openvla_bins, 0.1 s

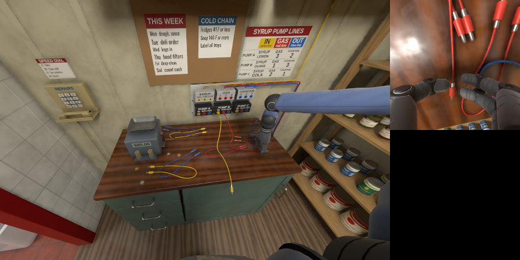R 446 125 892, 15 71 69, 14 -70 70, 21, tips 0 -22 158, 15 21 160, -15 22 160. Base. Camera 1603, 0 -76 -65

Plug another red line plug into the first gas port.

129 129 128 128 129 129 36 128 128 128 128 128 128 128 128 128 128 128 128
